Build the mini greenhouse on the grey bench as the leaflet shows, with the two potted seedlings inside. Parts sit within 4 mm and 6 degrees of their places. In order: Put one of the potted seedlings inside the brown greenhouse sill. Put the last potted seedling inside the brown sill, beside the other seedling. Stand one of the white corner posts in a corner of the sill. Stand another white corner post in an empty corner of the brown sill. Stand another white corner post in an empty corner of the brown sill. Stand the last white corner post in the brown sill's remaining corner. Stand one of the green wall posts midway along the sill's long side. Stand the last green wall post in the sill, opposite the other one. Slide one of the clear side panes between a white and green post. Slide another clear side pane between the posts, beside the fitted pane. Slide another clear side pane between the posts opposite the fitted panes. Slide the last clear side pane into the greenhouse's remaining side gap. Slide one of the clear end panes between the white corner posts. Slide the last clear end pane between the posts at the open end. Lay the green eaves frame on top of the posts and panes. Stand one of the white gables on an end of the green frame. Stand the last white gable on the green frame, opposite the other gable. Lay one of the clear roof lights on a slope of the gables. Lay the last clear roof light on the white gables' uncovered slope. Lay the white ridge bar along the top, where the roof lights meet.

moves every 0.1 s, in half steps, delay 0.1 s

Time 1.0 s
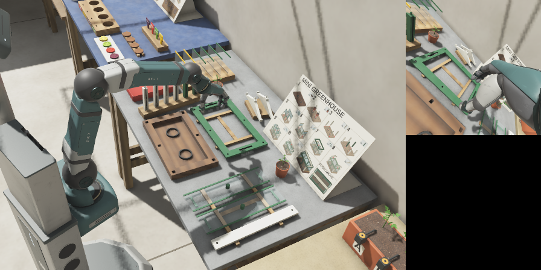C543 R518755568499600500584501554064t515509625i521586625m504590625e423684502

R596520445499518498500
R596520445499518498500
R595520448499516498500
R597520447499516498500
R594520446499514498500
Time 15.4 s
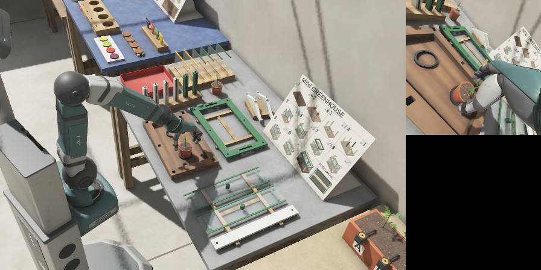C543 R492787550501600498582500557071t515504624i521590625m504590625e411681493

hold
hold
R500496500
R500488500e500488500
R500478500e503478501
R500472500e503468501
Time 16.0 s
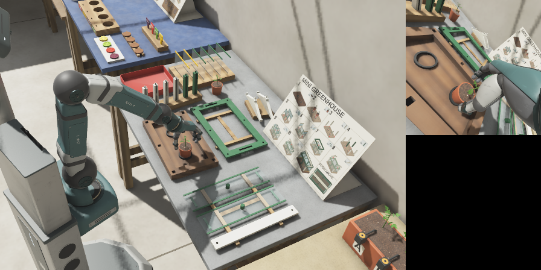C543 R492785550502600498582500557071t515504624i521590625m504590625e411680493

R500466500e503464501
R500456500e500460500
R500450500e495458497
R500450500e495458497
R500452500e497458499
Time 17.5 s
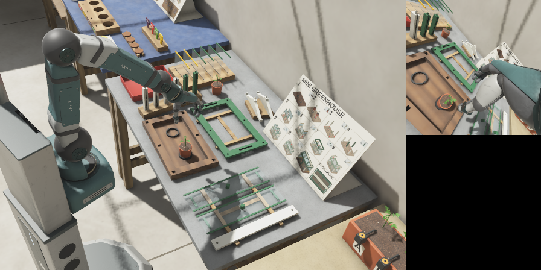C543 R492751550501600498582500557071t515504624i521590625m504590625e410647493

R502458499e500458500
R500460500e500458500
R500458500e500458500
R500460500e501458502
R500460500e500458500
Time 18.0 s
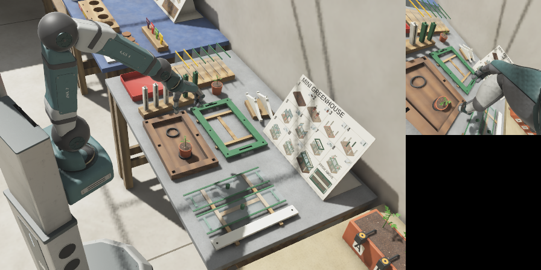C543 R492739550502600498582500557071t515504624i521590625m504590625e410636493

R500458500e500458500
R500456500e499458498
R500458500e500458500
R500460500e500458500
R500460500e501458502
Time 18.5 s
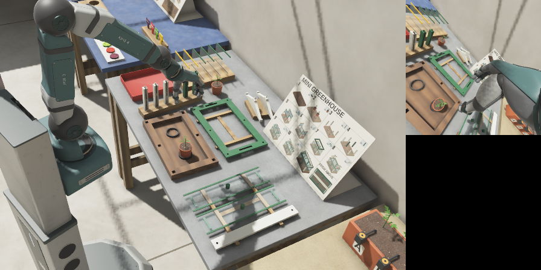C543 R492728550502600498582500557071t515504624i521590625m504590625e410625493

R500458500e500458500
R500458500e500458500
R500460500e500458500
R500464500e503458503
R500472500e508462504
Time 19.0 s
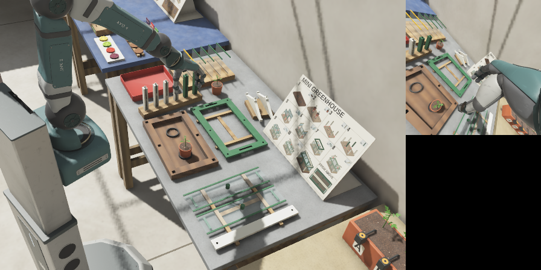C543 R492717550501600498582500557071t515504624i521590625m504590625e410613493

R502482499e505474503
R502490499e503488501
R500496500
hold
hold
hold
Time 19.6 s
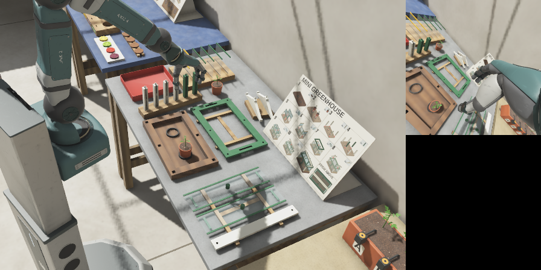C543 R492714550501600498582500557071t515504624i521590625m504590625e411607494

B504500504
B516500517
B530501531
R504504507 B537501537
B532501531
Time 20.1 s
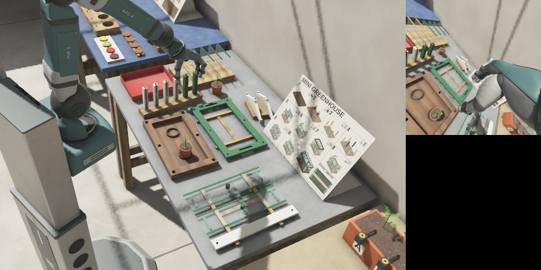C543 R493713563502600499578500562071t515504624i521590625m504590625e415607499

B517500517
R495494491
hold
hold
hold
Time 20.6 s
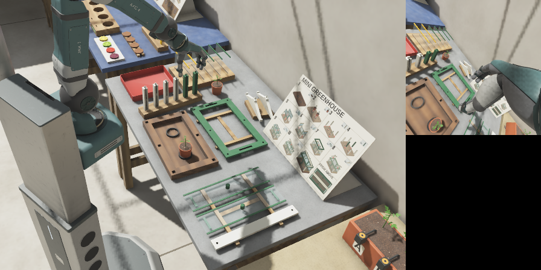C543 R494713571502600498576500565071t515504624i521590625m504590625e419607506

hold
hold
hold
hold
R503506510
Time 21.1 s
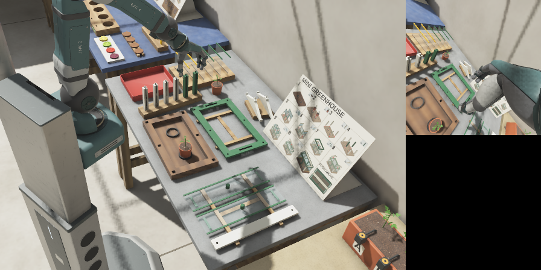C543 R494713571502600498576500565071t515504624i521590625m504590625e419607506

R505512517
R513524536503500501500
R518534557505500503500
R522544573505500503500
R525550580506500505500
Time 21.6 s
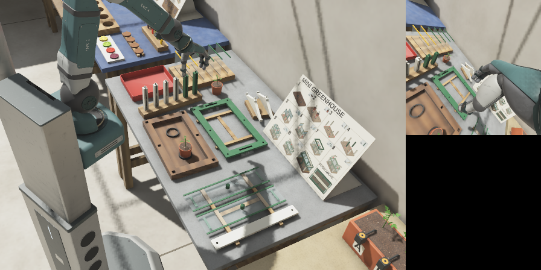C543 R497720581500600501575500566071t515504624i521590625m504590625e426609513

R526554584508500504500
R526554584507500502500
R526552584508502504500
R528552585508504504500
R528554585508504504500
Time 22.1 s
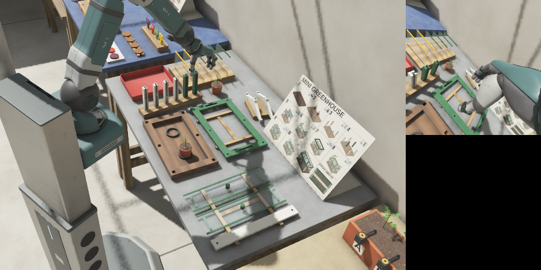C543 R505734603495600506576500565071t515504624i521590625m504590625e443618532

R528554584508504504500
R528554584508504504500
R530554583509504503500
R532554582509506503500
R530552583508506504500
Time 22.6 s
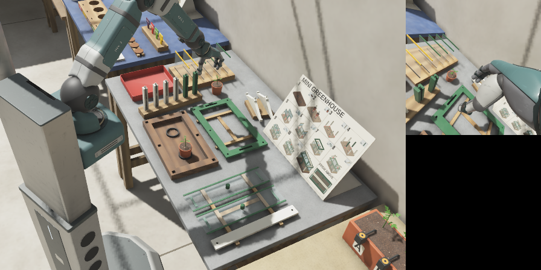C543 R513749626491599512579499562071t515504624i521590625m504590625e455635549

R530552583508506504500
R532554582508506504500
R534554582508506504500
R532554578508506504500
R527552567508506504500
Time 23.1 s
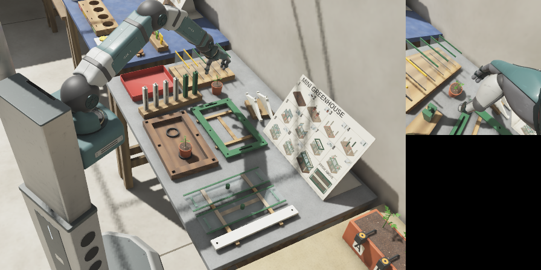C543 R521763648487598518582500558071t515504624i521590625m504590625e462658562

R523546554507504502500
R515536535504502501500
R508526519
R504512507
R503502501502502499500
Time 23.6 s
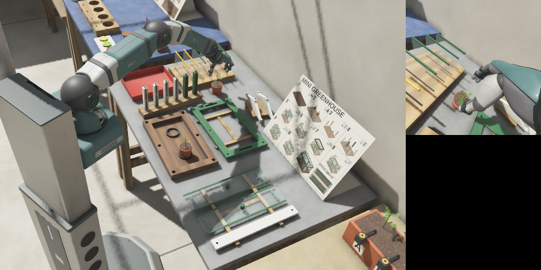C543 R525774658486597521583501556071t515504624i521590625m504590625e465678568

hold
hold
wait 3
R498504501
R498514501
R498532501
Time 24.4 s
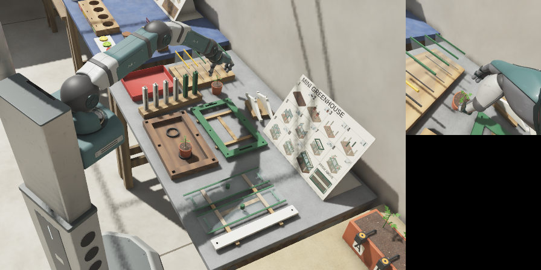C543 R526774659486597522584500555071t515504624i521590625m504590625e465679568

R500548500
R501558502
R500562500
R500556500
R500546500
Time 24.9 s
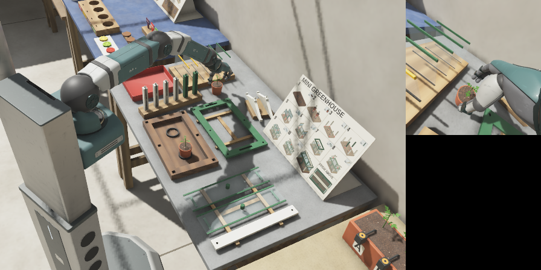C543 R525787659485597521583500555071t515504624i521590625m504590625e465690569

R500532500
R500520500
hold
hold
hold
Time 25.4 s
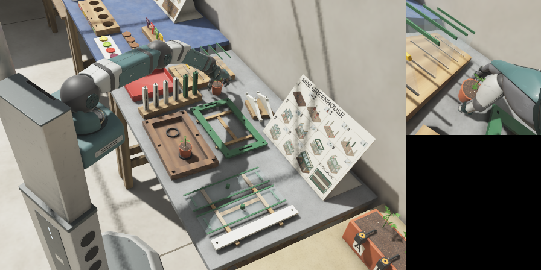C543 R525794659486597522583500555071t515504624i521590625m504590625e465698569

hold
Rt500506500i500495500m500495500
hold
Ri500495500m500495500
Rt500505500i501495500m500495500
Rt500504500i501495500m500495500
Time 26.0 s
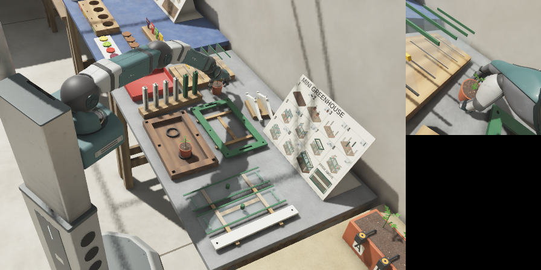C543 R525794659486597522583500555060t515509624i521584625m504585626e465698569

Rt500504500i500495500m500495500
Rt500504500i500495500m500495500
Rt500504500i500495500m500495500
Rt500504500i500495500m500495500
Rt500499500i499500500m500495500
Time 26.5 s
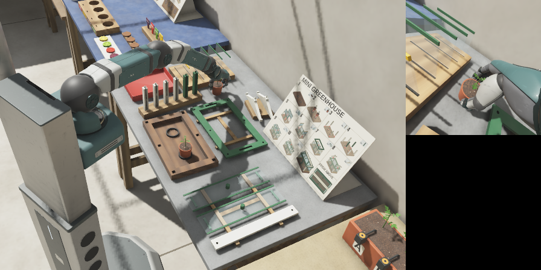C543 R525794659486597522583500555047t515515624i521577625m504577626e465698569

Rt500501500i500499500m500499500
Rt500507499i500496499m500499499
Rt500513499i500493499m500498499
Rt500513499i500493499m500497499
Rt501513498i500492499m500495499
hold
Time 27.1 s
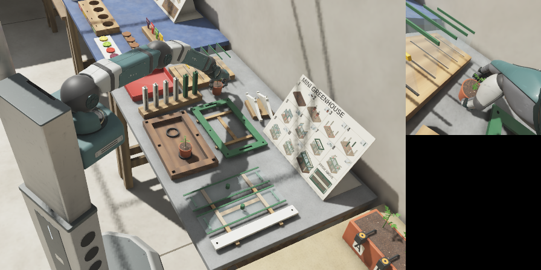C543 R525794659486597522583500555045t515516624i521576625m504576625e465698569

hold
R500496500
R499490498
R499474496
R496456495
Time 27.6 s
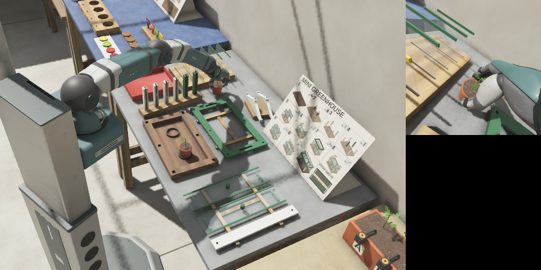C543 R525793659486597522583500555045t515516624i521576625m504576625e465697569

R493434490
R488420481
R483410472
R477404467
R476404463
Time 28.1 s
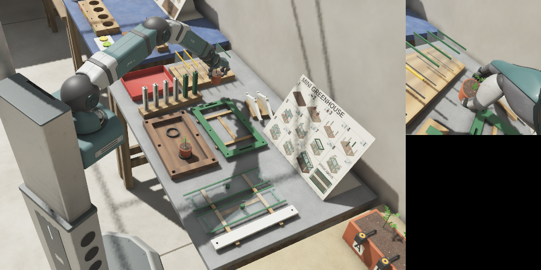C543 R522773654486597522584499555044t515516624i521576625m504576625e464674568

R476408461
R471424454
R465446448
R457476436
R452504427498502501500
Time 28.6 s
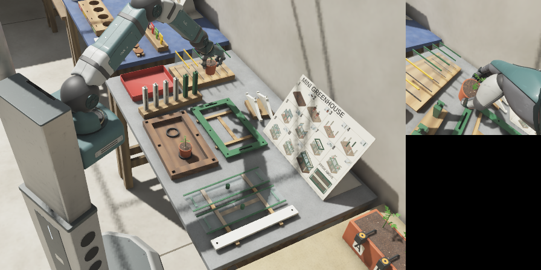C543 R514754641487597522584499555044t515516624i521576625m504576625e458648559

R451526421
R450538419
R450542419498502501500
R450544419
R450544419500502500500
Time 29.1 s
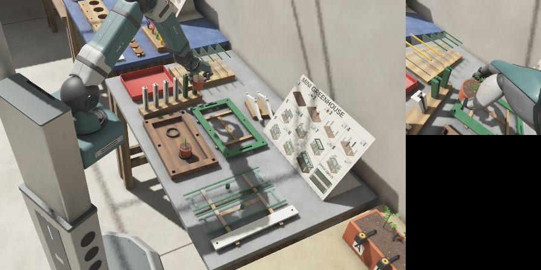C543 R501762620487597522585499553044t515516624i521576625m504576625e455639553

R450546419501504502500
R450544419
R450544419498502501500
R452544419498502501500
R452544420498504501500t502512499i499491499
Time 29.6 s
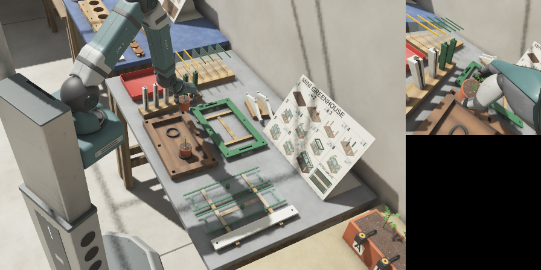C543 R487774598487597523586499551044t515516624i521576625m504576625e456638552

R457544429500504500500
R465542440500504500500
R477532459
R489522476
R495512491
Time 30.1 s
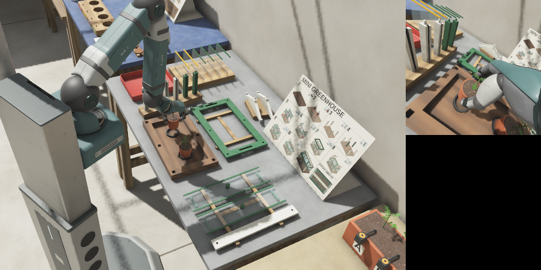C543 R478784582488597523587499549045t516516625i521575625m504575625e461646554

hold
hold
hold
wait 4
R501502497499502503500
R501506497
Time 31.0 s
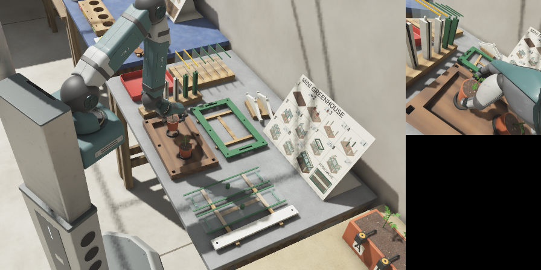C543 R477785582488597523587500548045t516516625i521575625m504575625e462647555

R500508500
R500510500
R500510500
R499512498
R499512498
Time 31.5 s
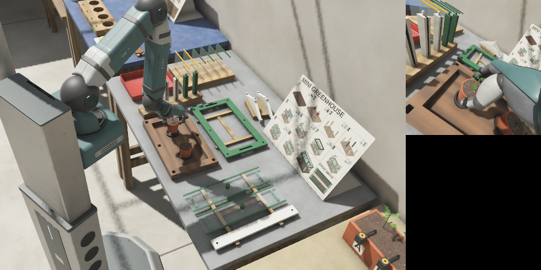C543 R477787582487597522588501548045t516516625i521575625m504575625e463649556

R500510500t500513498i500492499
R501510502
R500512500
R500512500
R500510500
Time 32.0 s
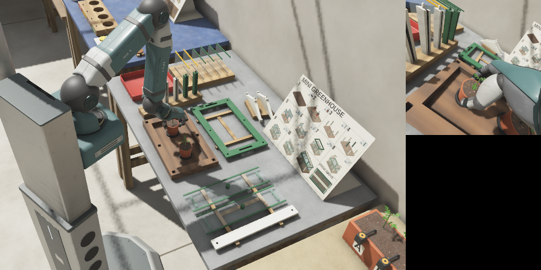C543 R477791582487597522588501548044t515516624i521575626m504575625e464652557

R500508500
hold
R500502500
hold
hold
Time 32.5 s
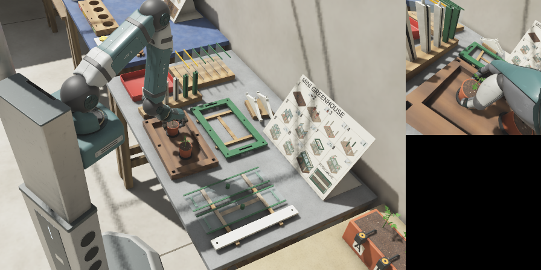C543 R477792582487597522588501548044t515516624i521575626m504575625e465654558

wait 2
Rt500508499i499495499m500497499
Rt500502500i500499500m500499500
Rt500499500i500502500m500502500
Rt500497500i500504500m500504500
Rt500494500i500507500m500508500
Rt500487500i500513500m500513500
Rt500491500i500510500m500510500
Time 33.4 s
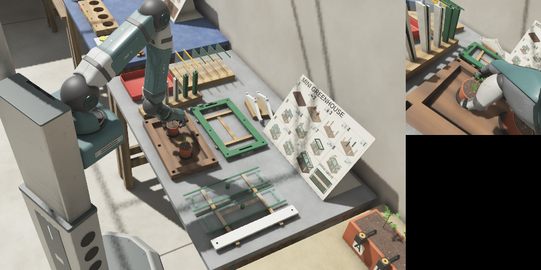C543 R477792582487597522588501548053t515512625i521580626m504580625e465654558

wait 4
Rt500501500
hold
hold
R499494498
R499484498
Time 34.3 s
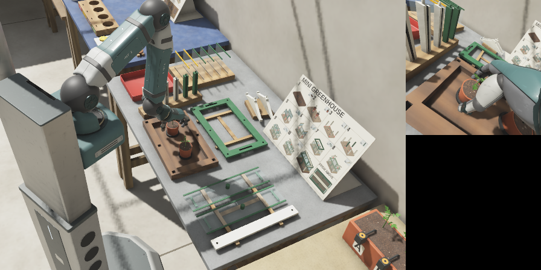C543 R477792582487597522588501548071t515504624i521590626m504589625e465654558

R500466500
R500450500
R500434500
R500428500
R500440500
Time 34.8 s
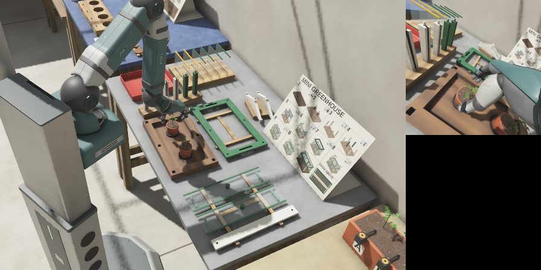C543 R477780582487597522588500548071t515504624i521590626m504589625e461643553

R500460500
R501480502
hold
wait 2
Rt505502501i500503499m500501500
Rt531520499i501515497m500510500
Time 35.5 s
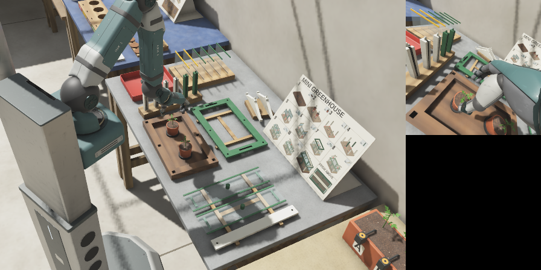C543 R477772582487597522588501548071t515504624i521590626m504589625e456634548

Rt552545487i503533488m500532497
Rt549567468i505543478m500546490
Rt518575455i504533480m500545482
Rt489560460m500531480
Rt481534476i501509491
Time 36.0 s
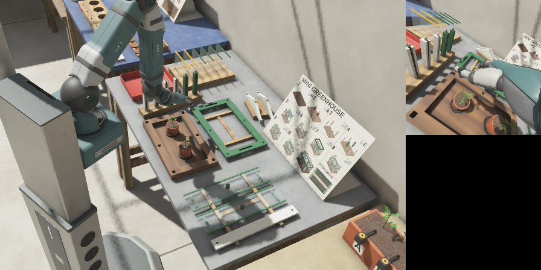C543 R477772582487597522588501548050t576570597i525634606m504636617e456634548

Rt492511491i500502498m501505495
Rt496502500i499485509m501491506
Rt502497503i498459513m501467516
Rt502495505i497449505m500446510
Rt504495503i498460495m500451500
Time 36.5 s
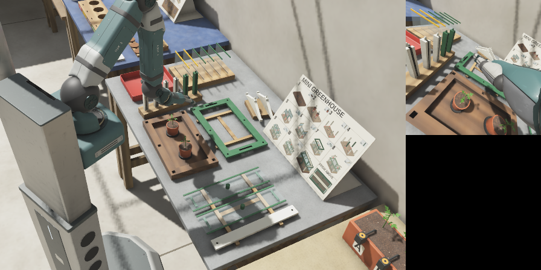C543 R477772582487597522588501548013t560602575i525622611m505638613e456634548

Rt504496502i499481494m500470494
Ri500492496
Rt501499501m500494497
hold
R495494504497496499500i499487492m500483490
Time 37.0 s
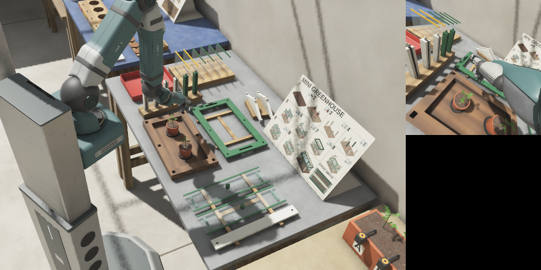C543 R477772582487597522588501548000t564596579i523581605m505587613e456634548

R486484510494488500500
R473476521487476498500i500488492m500486492
R460470533480464496500i500497498m500497498
R458474534478462496500t499500500i500497498m500497497
R465482528480468498500t497501500i500497497m500496497
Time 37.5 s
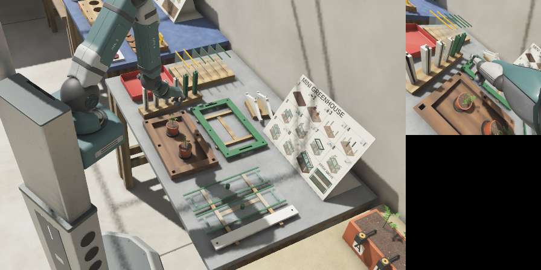C543 R472768586486598511578504562000t564596579i523566596m505568602e449629546

R476490518487480500500t495502500i500496497m500496496
R488496510t502499501i500499499m500499499
R495498504500498500500i500500501
Rm500501501
hold
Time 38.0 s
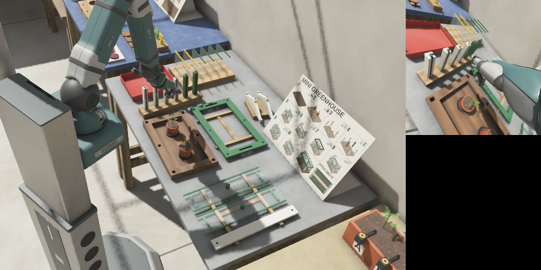C543 R467765589486599499567510573000t564596580i522564594m505565599e444626546

Rt503492505
Rt501493503
Rt510487505
Rt525471506
Rt525471506
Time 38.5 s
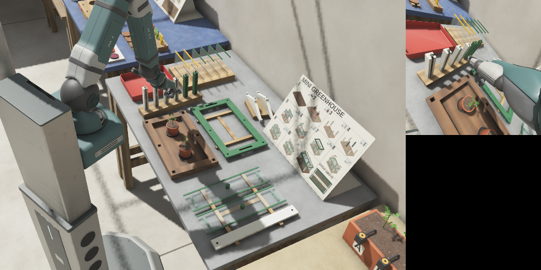C543 R467765589486599499567510573000t567588584i522564595m505566600e444626546

Rt520469504
Rt510474504
Rt503476506
Rt500476507
Rt499475505
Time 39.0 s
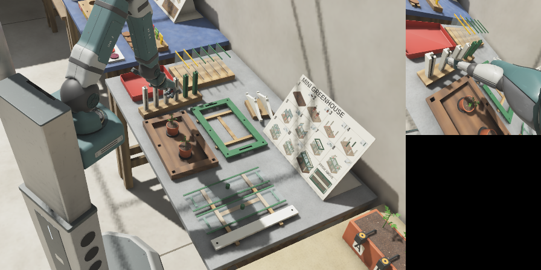C543 R467765589486599499567510573005t595545593i522564595m505566600e444626546

Rt500474502
Rt496474503
Rt494474502
R495498506496494499500t490477503
R485494513489482499500t488484505
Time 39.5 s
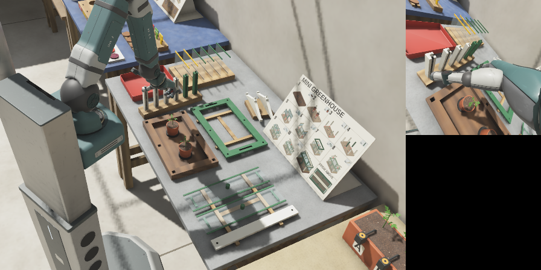C543 R467765589486599499567510573044t591506600i522564595m505566600e444626546

R472486523482468497500t487490507
R461478531478456496500t485495508
R456474534474450496500t484497508
R459470536474446496500t484498508
R461470535474446496500t483498507
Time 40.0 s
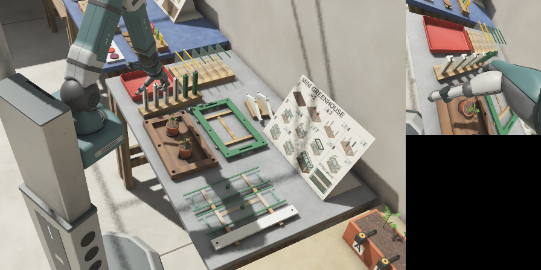C543 R460761595493597479542522588061t570488611i522564595m505566600e437623546

R463468535474446498500t482498506
R466468533475448499500t482499505
R468472533475448499500t481499504
R471480534475448501500t479500504
R475490535475448501500t479501503
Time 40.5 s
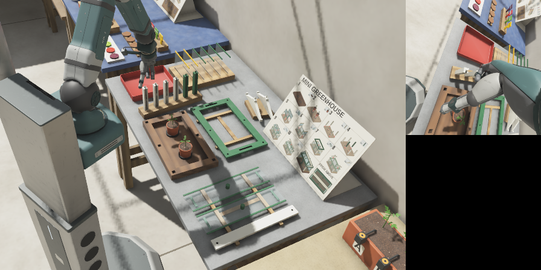C543 R452752603512589457496544590064t542486620i522564595m505566600e431623548

R479506534478452503500t480502502
R482524529480456504500
R486536523484466503500
R492542515490480503500
R497534505496490501500
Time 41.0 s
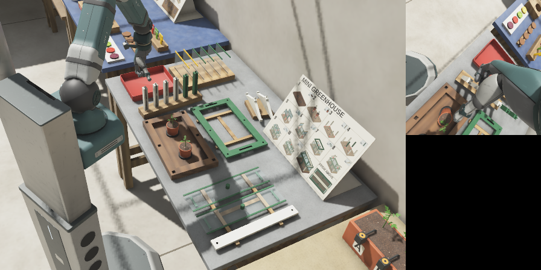C543 R447755611531580449460559570062t516488623i522564595m505566600e430632560

R500516500
hold
hold
Rt507510502
Rt509519503
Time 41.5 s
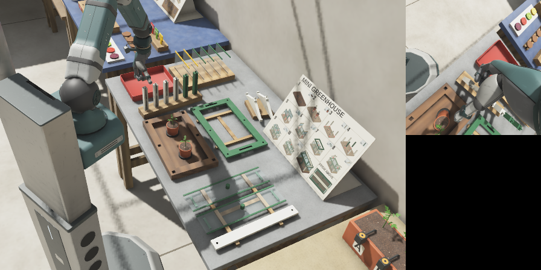C543 R447760611532580449457560567061t515488623i522564595m505566600e430635563

Rt506527504
Rt502516503
Rt500510501
Rt500506500
Rt501507499
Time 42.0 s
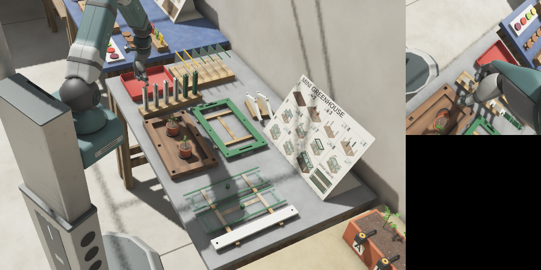C543 R447760611532580449457560567036t523514628i522564595m505566600e430635563

Rt501509499
Rt501511498
Rt501509498
hold
hold
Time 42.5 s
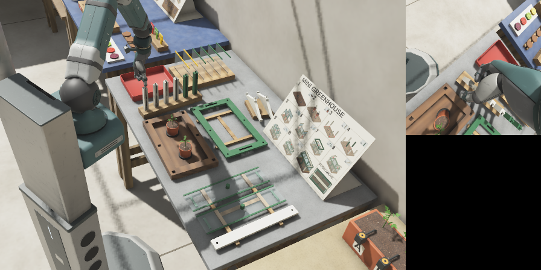C543 R447760611532580449457560567022t524528625i522564595m505566600e430635563

R499502503
R499508504
R497522505500498500500
R497536503
R499544503
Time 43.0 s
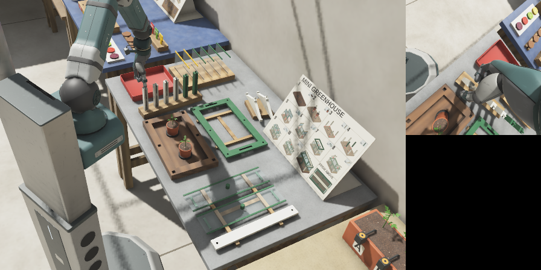C543 R446763612533580449456560567021t524529625i522564595m505566600e430637564

R500546500
R501536497
R501524497
R501514497
R503506497
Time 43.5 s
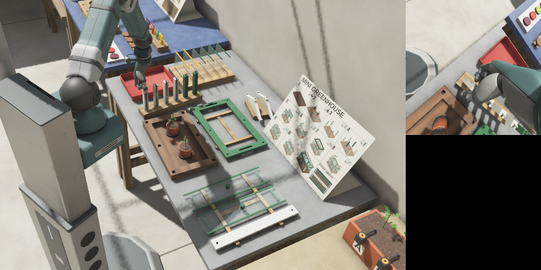C543 R446772612533580449456560567021t524529625i522564595m505566600e431643569

hold
hold
hold
Rt493512498
Rt493513497
Rt494513496
